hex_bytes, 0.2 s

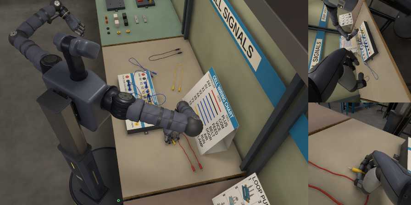R 124 1390 781, 19 89 -41, -90 0 -43, 0, tips 18 35 106, 19 56 107, 6 43 68, -10 40 61, -21 40 55. L -445 1095 1406, 52 82 23, -45 3 89, 13, tips 18 -28 107, 17 -67 108, 6 -43 75, -10 -40 66, -22 -39 60. Base. Camera 1385, 1 79 61, 100 -1 0

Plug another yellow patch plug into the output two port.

8258037A8800800800FE780080180D8008008008008007F280280B7EA8018017EF800800800800800800DE1800800800800800800800800800800800800800800800800800800
